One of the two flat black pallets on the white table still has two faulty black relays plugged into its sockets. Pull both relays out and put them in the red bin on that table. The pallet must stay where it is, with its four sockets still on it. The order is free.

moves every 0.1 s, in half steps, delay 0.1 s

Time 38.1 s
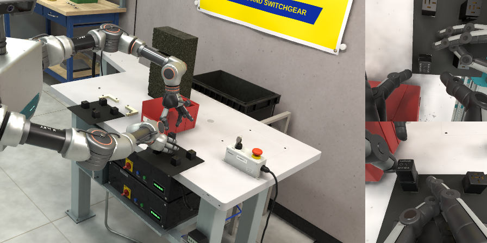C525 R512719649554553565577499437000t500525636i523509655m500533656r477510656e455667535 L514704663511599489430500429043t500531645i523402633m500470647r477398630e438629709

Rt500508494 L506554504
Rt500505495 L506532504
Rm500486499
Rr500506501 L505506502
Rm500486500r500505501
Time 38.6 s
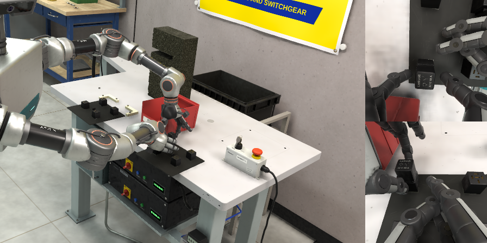C525 R512719649554553565577499437000t500525636i523509655m500533656r477509656e455667535 L514715663511599489430500429043t500531645i523402633m500470647r477398630e439633709

Rt500505495 Lt500498500m500502500
Rr500506501 Lt500495500m500505500
Rm500482497r500507501
Rt500506495m500486498 Lt500495500m500505500
Rr500505501 Lt500495500m500505500
Rt500507494m500488499 Lt500495500m500505500
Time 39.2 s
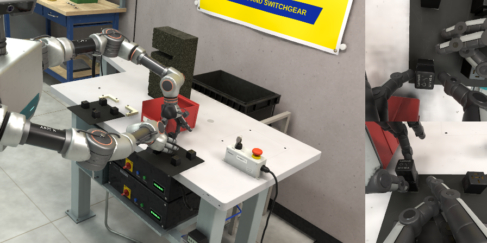C525 R512719649554553565578499437000t500524636i523509655m500531656r477510656e455667535 L514715663512599489430501429034t500527645i523402633m500475647r477398630e439633709

Lt500495500m500505500
Rt500508493m500487500r500504500 Lt500496500m500500499
Rr500505500 Lt500496500m500499499
Rt500506495m500486499r500504500 Lt500496500m500499500
Rt500508494m500483498r500503500 Lt500497499m500508498
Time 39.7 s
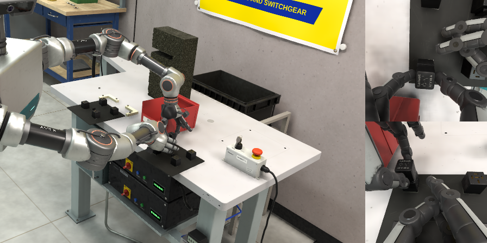C525 R513719649554553565577498437000t500524636i523509655m500533657r477510655e455667535 L514715663512599489430501429026t500521645i523402633m500477646r477398630e439633709

Rr500504501 Lt500486494i500498498m500525491r500502502
Rt500507495m500487498r500501501 Lt500476488i500501501m500539480r500505504
Rt500508494m500483497 Lt500472485i500504503m500542476r500508506
Rt500507494m500487498r500500501 L505504502499500503500i500505503r500507506
Rt500506495r500502501 L508496506490500512500i500505504r500507505
Rt500506494m500486499r500503501 L512490510478500523500i500507504r500507504
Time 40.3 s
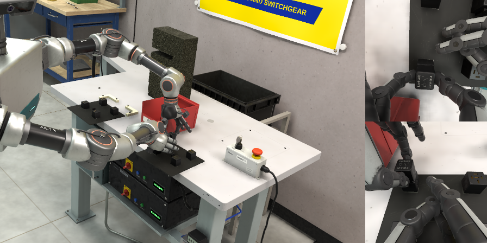C525 R513719649554553565577498437000t500525636i523509655m500533656r477509655e455667535 L514715663511599489430500429021t500518644i523407637m500480646r477405636e439634709

Rr500504501 L515488512473500527500i500507504r500507504
Rm500486500 L515490512475500524500t500471485r500507504
Rr500505501 L508490506491500505500i500506503m500539477r500507504
Rm500486499 L502488499512500485500i500506503m500539478r500507504
Rr500505501 L499488496521498476500
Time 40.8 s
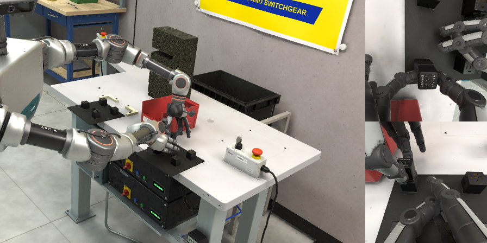C525 R513719649554553565577499437000t500525636i523509655m500533656r477508655e455667535 L515715664495596474431477431021t500520645i523415642m500481645r477416642e442638706

Rt500506495m500485498 L496490495525498474500t500471485i500505502m500540477r500504502
Rm500486498r500505501 L495490493525500474500m500542475
Rt500506496 L495490491525500474500
Rt500506495 L493490492527500473500
Rt500507494 L493490492524500477500
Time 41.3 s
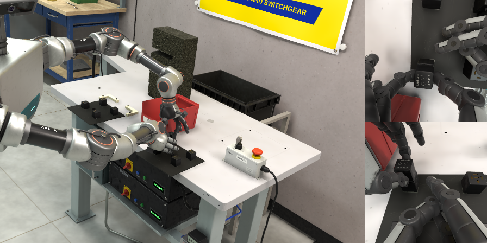C525 R513719649554553565577499437000t500525636i523509655m500532656r477509655e455667535 L514715663519598497430511429021t500518644i523422645m500479647r477421645e438631709

Rm500486499 L501490497506500494500
Rr500506501 L508488504486502515500
Rt500506494m500486500 L512488509475502526500
L514488510473500527500
Rm500486499 L512490510473500525500
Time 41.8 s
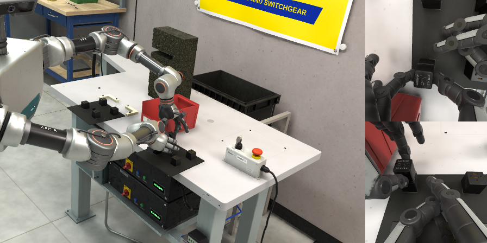C525 R513719649554553565577499437000t500525636i523509655m500533656r477509655e455667535 L514714663517598496430510430021t500517644i523422645m500479648r477421645e438631709

Rr500505501 L512490510473500525500
Rt500507495m500485498 L515490512473500527500
Rt500506495m500486498r500504501 L514492510475500526500
Rr500503501 L508492504494500506500
Rt500508494 L499490498514500485500e486472515
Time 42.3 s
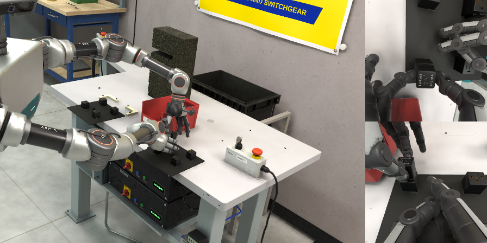C525 R513719649554553565577499437000t500525636i523509655m500532656r477509655e455667535 L515714665494596472431476431021t500519645i523422645m500480647r477421645e442638705

Rt500505496 L494490496523500475500
Rr500504501 L494490494525500474500
Rt500505496r500504501 L493490492525500474500
Rm500486499 L493490492525500474500
Rt500505495 L493490492527500473500
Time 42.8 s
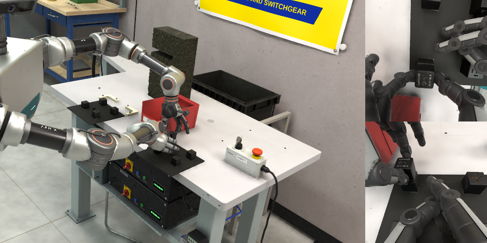C525 R513719649554553565577498437000t500525636i523509655m500533656r477509655e455666535 L514714664514599492429504429021t500518644i523422645m500479647r477422645e438632709

Rr500505501 L493490492525500476500
Rm500486500 L499490496506500494500
Rm500486499 L506488504486500515500
L512488509475500526500
L512488509473500527500
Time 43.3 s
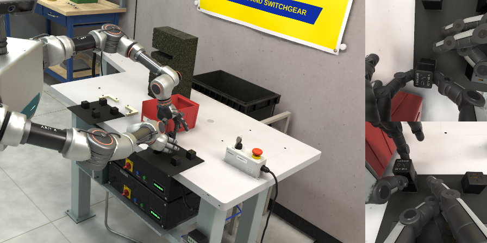C525 R513719649554553565577499437000t500525636i523509655m500533656r477508655e455666535 L513714663523597501431517430021t500517644i523422645m500479648r477422645e438629709

Rt500506495 L512490510473500527500
L512492510473500527500
Rr500506502 L512492510473500527500
Rt500507495 L512492510476500523500
Rm500487498 L506492504494500506500
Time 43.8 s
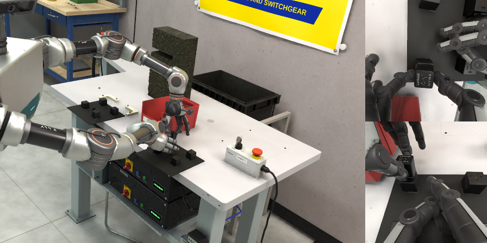C525 R513719649554553565577499437000t500524636i523509655m500532656r477509655e455666535 L515713665498597476431481430021t500518644i523422645m500479648r477422645e441636706

Rt500508494r500507501 L499492498514500485500
L495492493523500475500
Rt500505496 L495492493523500475500e482464515
L499492496515500484500
Rt500505496m500486499
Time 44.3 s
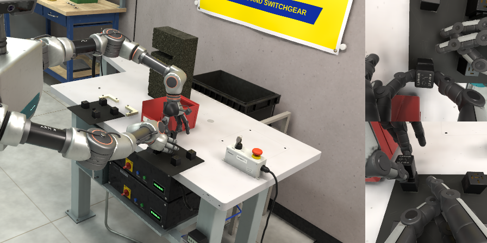C525 R513719649554553565578499437000t500526636i523509655m500533656r477510655e455667535 L514713664509599486430497429021t500518644i523422645m500479647r477422645e439632709

Rt500505495r500505501
Rm500486500
hold
Rt500505495r500504501
Rm500485499 L503508503
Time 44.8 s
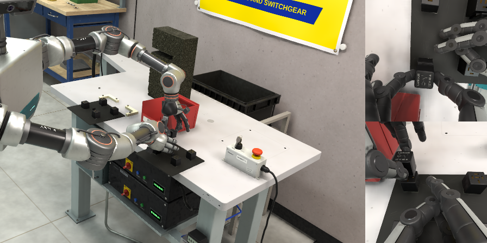C525 R512719649554553566578499437000t500525636i523509655m500533656r477510655e455667535 L514711663512599489430500429021t500518644i523422645m500479647r477422645e439631709

hold
Rt500506495m500485498r500504501
Rm500483497
Rt500508494m500486498 L505506502
Rt500510492m500487499
Rt500507494r500504501 L506490504
L509456507
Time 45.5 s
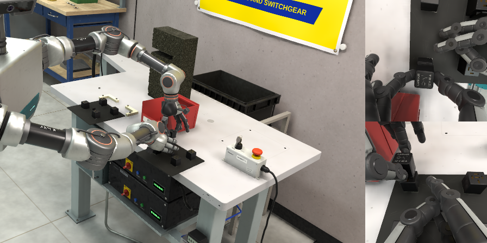C525 R512719649554552566578499437000t500526636i523509655m500533656r477510656e455667535 L514711663511599489429500429021t500518644i523422645m500479647r477422645e438631709

L512426510
Rt500506495r500504501 L513408512
R505522496r500503501 L509408526502500499500
R505500496r500502500 L504424554505500496500
R499474492m500486498r500501500 L497448580506500494500e461478527
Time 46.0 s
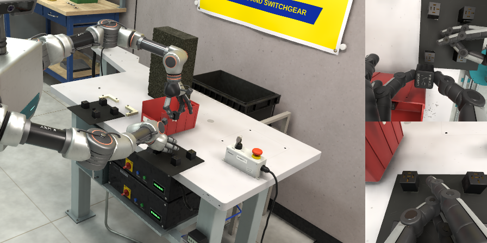C525 R513719649554553565577499437000t500525636i523509655m500533656r477508656e455667535 L515689668513599490430502429021t500518644i523422645m500479647r477422645e435624711

R486444486r500503500 L488476596506500494500
R471432472m500486498r500501500 L481496600507500491500
R458434460r500499500 L478504604509500490500
R453440453m500486499r500499500 L481508600509500490500
R452442449 L485510590507500491500
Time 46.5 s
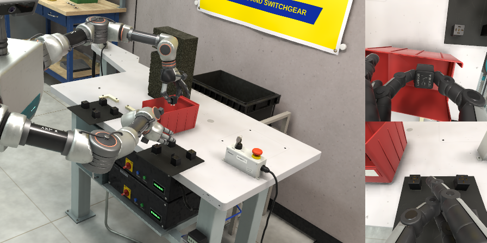C525 R506704641554554565577500436000t500526636i523509655m500533655r477510656e459662524 L511684696521598496430512430021t500518644i523422645m500479647r477422645e421624720

R453446451t500506494m500486500 L490508567506498494500
R457450458 L494502532
R470464468 L498500507502500499500
R486482486m500481497
Rt500506495m500485498
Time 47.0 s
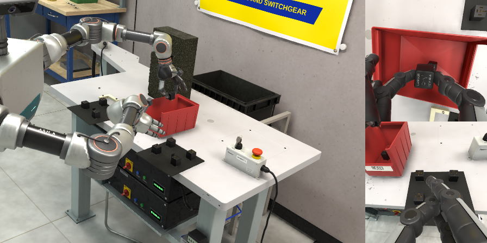C525 R495692630554554565577500436000t500525636i523509655m500533656r477509656e462657509 L509685707525597500431517430021t500518644i523422645m500479647r477422645e413626724

R501502502
Rt500508494m500487499
Rt500505495 L499500498
Rt500507493m500486500
Rt500506494 L499498498
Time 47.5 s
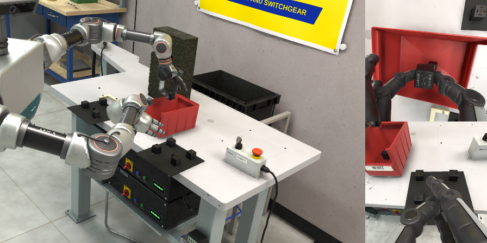C525 R495692630553555565577500436000t500525636i523509655m500533656r477509656e462656509 L509685707525597500431517430021t500518644i523422645m500479647r477422645e413626724

Rm500486499 L497496497
Rm500483498 L497496497
Rt500508494m500483497
Rt500506495m500486498 L499498498
R500500500t500508494
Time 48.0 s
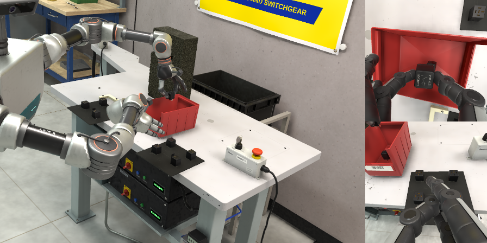C525 R495692630553555565577500436000t500525636i523509655m500532656r477509656e462656509 L508685707525597500431517430021t500518644i523422645m500479647r477422645e413626724

Rt500507494
L503508497495502498500
Rt500505496 L509520488487506492500
L513536483481508488500
L517550481478508485500e489520506
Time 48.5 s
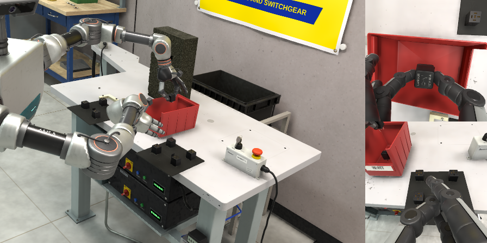C525 R495692630553555565577500436000t500525636i523509655m500533656r477509656e462656509 L510688704528596493430516431021t500518644i523422645m500479647r477422645e412627725

L515566484480506486500e491520505
Rm500486499 L508582493e502520499
Rt500505495 L501590497e509520497
L499586498
L498574501
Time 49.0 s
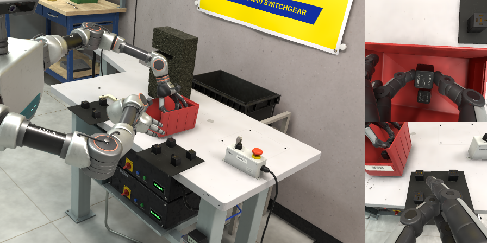C525 R495692630553555565577500436000t500525636i523509655m500533656r477509656e462656509 L512708701534592482428513432021t500518644i523422645m500479647r477422645e413633725

L498556501
L498534501
L500514500
hold
Rt500506496 L500500500
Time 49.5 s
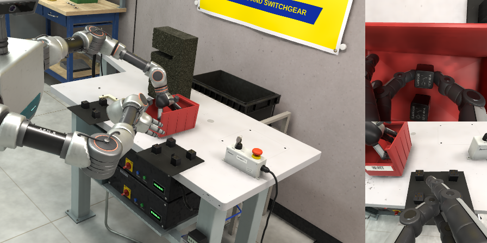C525 R495692630553555565577500436000t500525636i523509655m500533656r477509656e462656509 L512719702535592482428514432021t500518644i523422645m500479647r477422645e415636724

hold
Rm500486498
Rt500506495m500486499
Rt500506494 L501500502
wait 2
Lt500479490m500536481r500501500
Lt500492497m500515495
Lt500501500m500500501r500499500
Rt500507495 Lt500501500m500499500r500499500
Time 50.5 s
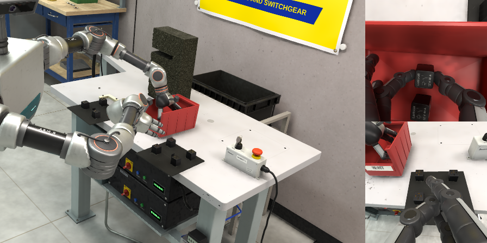C525 R495692630553555565577500436000t500525636i523509655m500533656r477509656e462656509 L512719702535592482428514432022t500518644i523422645m500478648r477423645e415637724

Rm500486498 Lt500501500m500499500
Rt500505496 Lt500502500m500499499
Rt500506495 Lt500505500i500497499m500496499r500497499
Rt500505496 Lt500508500i500488494m500495499r500488493
Rt500505496m500486499 Li500486492m500497499r500483489
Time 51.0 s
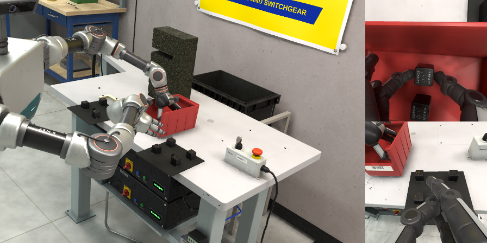C525 R495692630553555565577500436000t500526636i523509655m500533655r477509656e462656509 L512719702535592482428514432030t500522645i523421644m500474647r477419644e415637724

Li500486492m500500499r500485490
Rt500505495 L498496501t500503500i500487491m500500499r500488491
Rm500486500 L498470501t500504500i500489492m500497500r500492494
L500440500i500493494m500497500r500494495
L500418500
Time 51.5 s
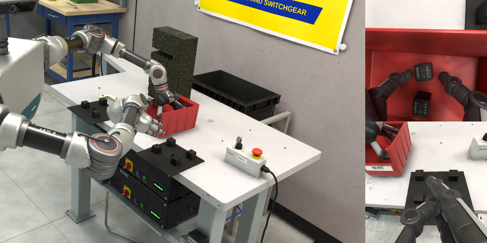C525 R495692630553555565577500436000t500525636i523509655m500533656r477509656e462656509 L512714702535592482428514431040t500529645i523400632m500472646r477399631e414636724

Rm500485499 L500406500i500499499
Rm500483498 L499400498i500496497r500498498
Rt500506495m500486498 L499400496
Rm500486498 L487404488i500498498e486472503
L475410477
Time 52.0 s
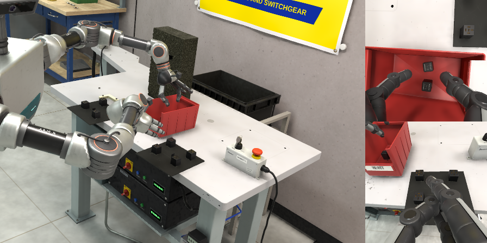C525 R495692630553555565577500436000t500524636i523509655m500532656r477509656e462656509 L512688701535592482429514431043t500531645i523397629m500470646r477399631e410630726

Rm500487499 L470420470
L468436471
L481464483
L495488493
hold
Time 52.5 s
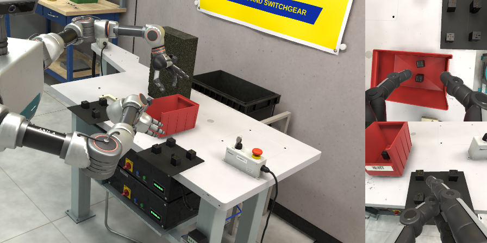C525 R495692630553555565577500436000t500525636i523509655m500533656r477509656e462656509 L505671695535592482429514431043t500531645i523397629m500470646r477399631e405627727

hold
hold
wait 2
Rm500486498
Rt500506496
hold
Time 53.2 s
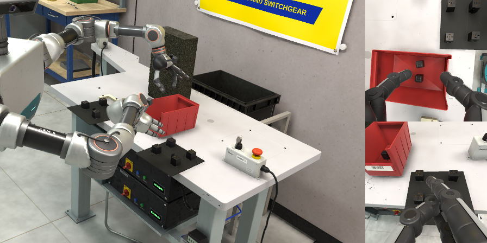C525 R495692630553555565577500436000t500525636i523509655m500532656r477509656e462656509 L505671695535592482428514432043t500531645i523397629m500470646r477399631e405626727

hold
Rt500505495m500486499
hold
Rm500486500
Rt500505495
hold
Rm500485499
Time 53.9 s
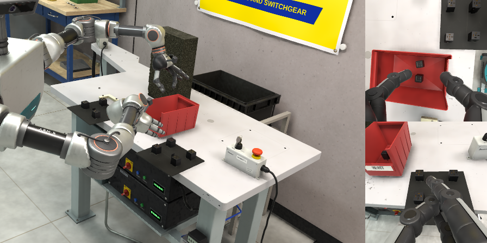C525 R495692630553555565577500436000t500524636i523509655m500533656r477509656e462656509 L505671695535592482428514432043t500531645i523397629m500470646r477399631e405626727

Rm500483497
Rt500506495m500486498
Rt500507494
hold
Rt500507494m500487499
hold
hold
hold
hold
hold
hold
Rt500507495
hold
Rm500486498
Rt500506495m500486498
Rt500507494
Rt500505495m500486499
hold
Rm500486500
hold
Rm500486499
Rm500485498
Rt500506495m500483497
Rm500486498
Rm500487499
hold
hold
Rt500506495
hold
hold
hold
hold
hold
hold
hold
Rt500506496
Rm500486498
hold
hold
Rt500505495m500486499
hold
Rt500505495m500486500
hold
hold
Rm500486499
Rm500486498
Rm500483497
Rt500506495m500486498
Rm500487499
Rt500506495
hold
Rt500506494m500487500
hold
Rt500506495m500486499
hold
Rm500484498
Rm500484497
Rt500508493m500487498
Rt500508494m500487499
Rt500507494
hold
Rm500486499
hold
hold
Rt500507495m500486498
hold
hold
hold
Rm500486499
Rt500506494
Rm500486500
hold
Rm500485499
Rm500484498
Rm500482497
Rt500506495m500485498
Rm500486499
Rt500506495
Rt500506494
hold
Rt500506495
hold
hold
Rt500507494m500486498
Rt500505496
Rt500507495
Rt500509492
Rt500506495m500486499
Rt500506495
Rt500506495
hold
hold
hold
Rt500506495
hold
hold
Rt500506494
Rm500486499
hold
hold
Rt500506495
hold
hold
Rt500505496
hold
hold
Rm500486499
hold
Rt500505495
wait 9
Rt500506496
hold
Rt500508494m500486498
Rt500509492
Rt500506494m500486499
hold
hold
Rt500506495
hold
hold
Rt500507494
Rt500505496m500486498
hold
hold
hold
Rm500486499
Rt500505495
hold
Rm500486500
done
